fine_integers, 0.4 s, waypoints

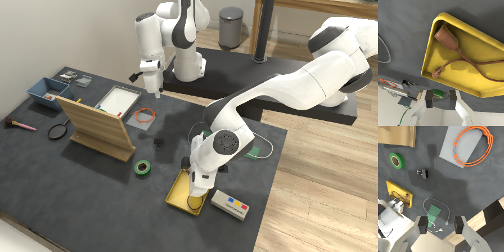R 456 -324 169, 32 16 -93, -90 -24 -36, 40. L 697 -114 60, -9 -44 -90, 94 25 -22, 23. Camera 1099 78 850, -58 -26 -77, -33 94 -7
45567,-32450,16871,-22335,16863,-2322,4000,69663,-11375,6047,17090,23257,-6166,2265

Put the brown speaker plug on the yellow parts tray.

45568,-32457,16868,-22334,16866,-2324,4000,70471,-7438,13003,17177,23196,-6158,4662
